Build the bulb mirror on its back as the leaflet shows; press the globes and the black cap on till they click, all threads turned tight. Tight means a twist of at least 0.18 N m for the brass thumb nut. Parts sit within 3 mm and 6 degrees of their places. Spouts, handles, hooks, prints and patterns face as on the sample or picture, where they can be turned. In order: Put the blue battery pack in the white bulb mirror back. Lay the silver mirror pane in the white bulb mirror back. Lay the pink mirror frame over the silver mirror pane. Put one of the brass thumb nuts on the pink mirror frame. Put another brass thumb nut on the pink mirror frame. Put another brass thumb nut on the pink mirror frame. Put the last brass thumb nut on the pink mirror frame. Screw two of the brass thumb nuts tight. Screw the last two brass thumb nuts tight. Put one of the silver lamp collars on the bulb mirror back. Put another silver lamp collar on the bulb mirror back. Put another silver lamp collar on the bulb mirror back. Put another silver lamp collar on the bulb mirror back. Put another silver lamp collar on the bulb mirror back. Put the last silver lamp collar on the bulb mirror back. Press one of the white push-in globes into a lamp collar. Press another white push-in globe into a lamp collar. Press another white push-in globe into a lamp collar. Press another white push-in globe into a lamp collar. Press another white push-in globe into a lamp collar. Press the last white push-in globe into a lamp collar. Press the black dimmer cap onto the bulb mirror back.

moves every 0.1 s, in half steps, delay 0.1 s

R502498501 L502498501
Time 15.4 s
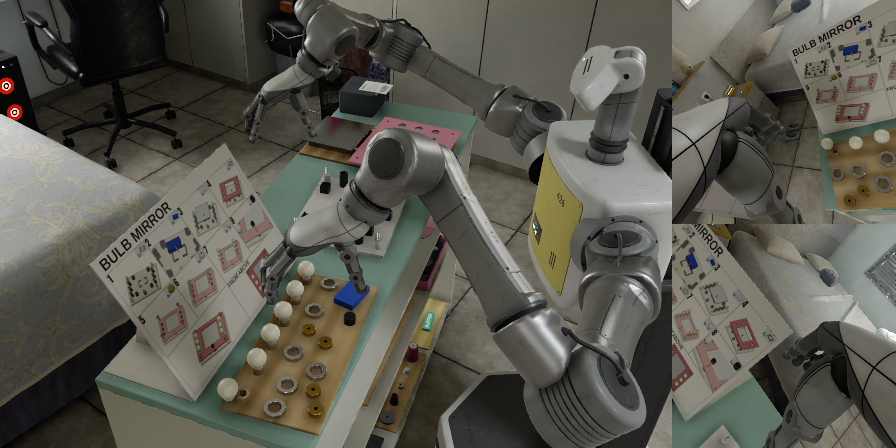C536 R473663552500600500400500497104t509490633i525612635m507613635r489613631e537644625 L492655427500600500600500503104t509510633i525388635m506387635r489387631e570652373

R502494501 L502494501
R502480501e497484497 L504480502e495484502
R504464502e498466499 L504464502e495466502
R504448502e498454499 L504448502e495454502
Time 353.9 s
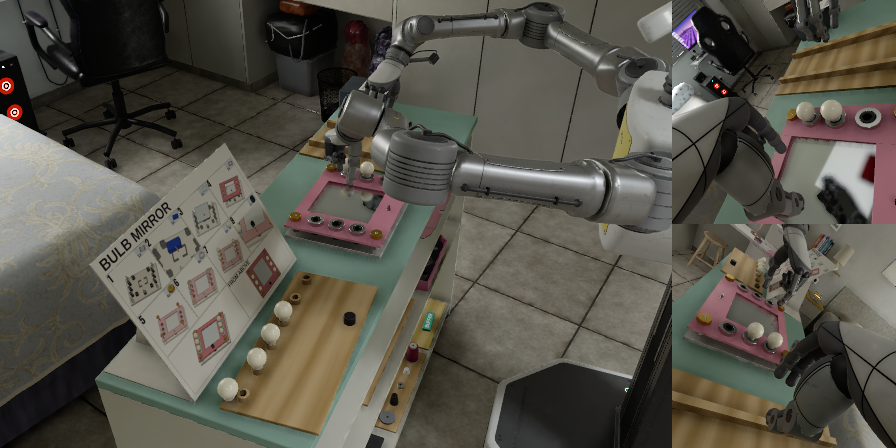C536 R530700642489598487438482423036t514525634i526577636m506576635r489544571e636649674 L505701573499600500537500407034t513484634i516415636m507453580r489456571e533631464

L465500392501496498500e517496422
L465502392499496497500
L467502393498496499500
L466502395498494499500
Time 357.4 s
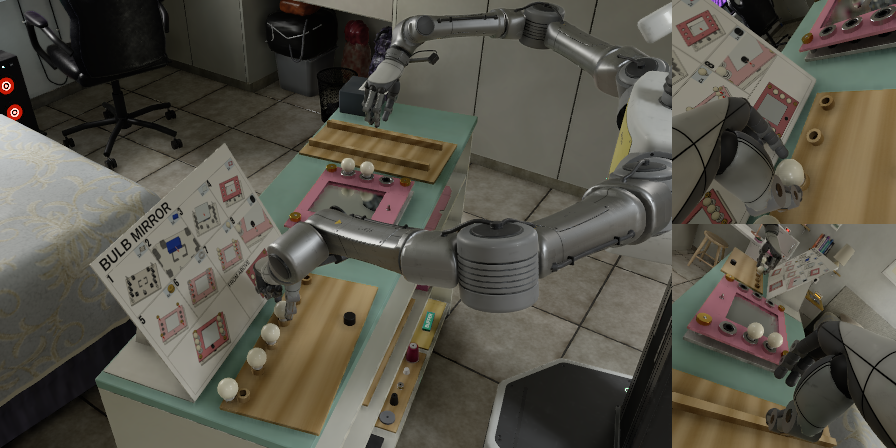C536 R530700642489598487438483423036t514525634i526577636m506576635r489544571e636649674 L474718485500600500548500412021t514475634i516424636m507453580r489456571e553637415

Lt500500499i500506500
Lt500494499i500507498
Lt501484496i502516495m500500497r500500497
Lt503474493i504522492
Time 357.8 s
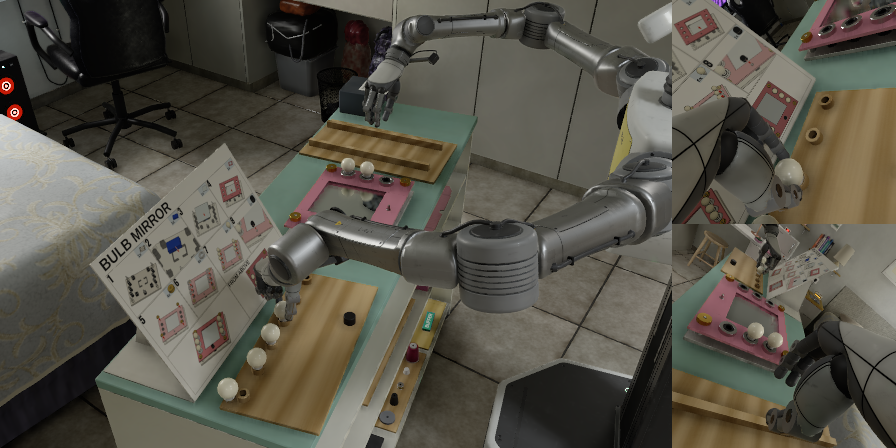C536 R530700642489598487438483423036t514525634i526577636m506576635r489544571e636649674 L474719485500600500548500412018t514475634i516429636m507453580r489456571e553638415

Lt503472492i504524492m500500496r500500497
Lt503473492m500500497r500500497
L502494501t502473492i503524491m500500497r500500497
L502476501t502474492m500500497r500500497
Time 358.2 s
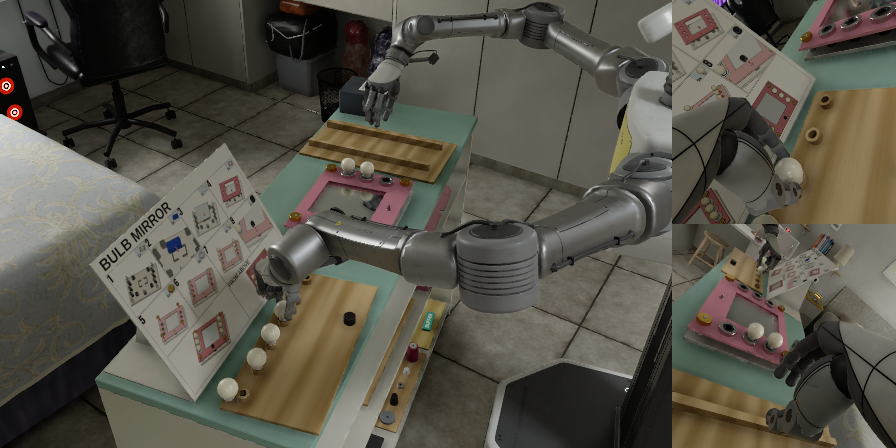C536 R530700642489598487438483423036t514525634i526577636m506576635r489544571e636649674 L474719485500600500548500412016t515473634i517429635m507453575r489456567e553638415

L505456504t502474492i504525491m500500497r500499497
L517446530t502474492m500500497r500499497
L532448560499502502500t503474492m500500497r500499497e496472514
L545460584500504500500t502474492m500500497r500499497e487476523
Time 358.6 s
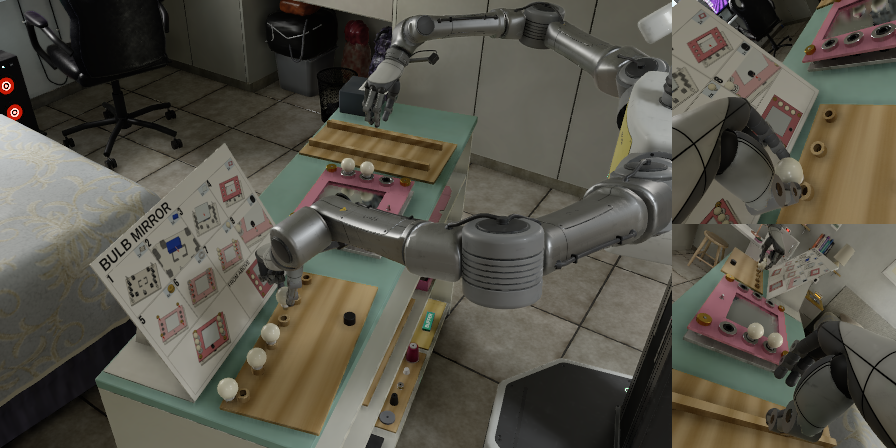C536 R530699642489598487438483423036t514525634i526577636m506576635r489544571e636649674 L476710488500600500548500412016t515473634i517429635m507453572r489455563e554635414

L549472595500506500500t502474492m500500497e483482528
L552482598t502474492m500499498r500499499e479488532
L551486600502504501500t502474492m500499498r500499499e474494539
L552488598502506501500t502474492e472498542
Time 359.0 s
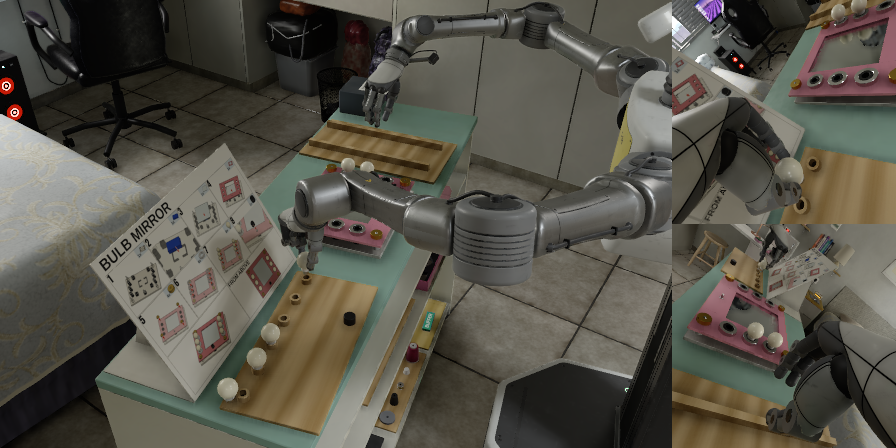C536 R530700642489598487438483423036t514525634i526577636m506576635r489544571e636649674 L486705508500600499546500411016t515473634i517429635m507452568r489454561e551630419

L554488599t502474492e470498548
L554490599501504498500t502474492
L551492600501504498500t502474492
L550494597500504500500t502474492
